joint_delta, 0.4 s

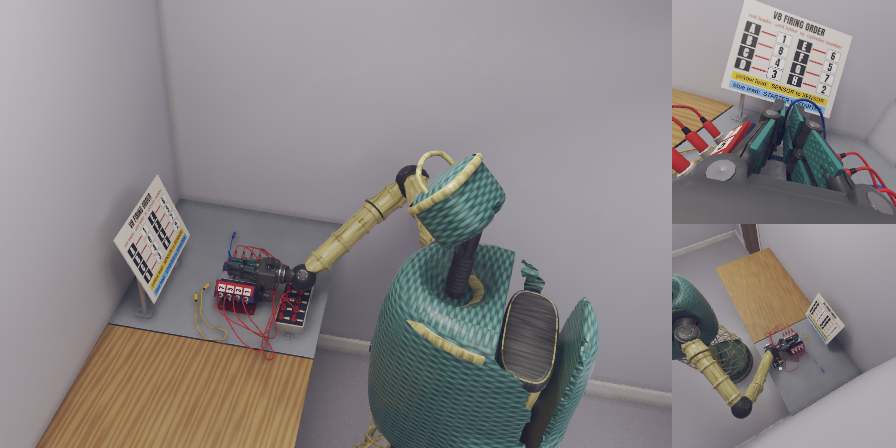R joints 63 67 77 118 -52 53 124, 743 -289 153, 98 21 0, 21 -98 0, 10. Torso joints 751. Base. Camera 56 934 1534, 21 -73 -65, -94 -34 8

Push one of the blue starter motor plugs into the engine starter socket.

R494493497492496510504490 B500500500
